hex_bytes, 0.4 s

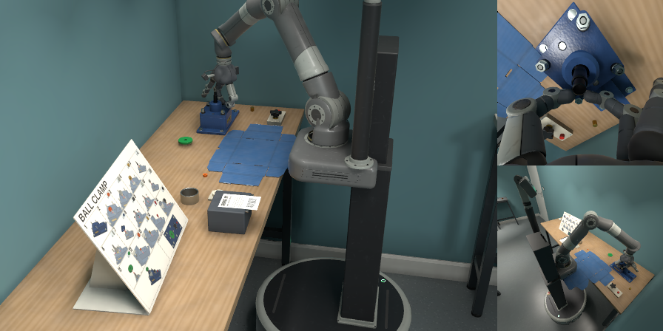R -103 868 2250, 0 100 0, -54 0 84, 14, tips 0 -21 158, 30 125 157, 0 16 160, -30 125 157. Base. Camera 953, 0 45 89, 100 1 0

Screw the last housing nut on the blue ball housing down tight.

7867E27EA8097F87F2E9B8007EC804800800800800800800800800800805800806
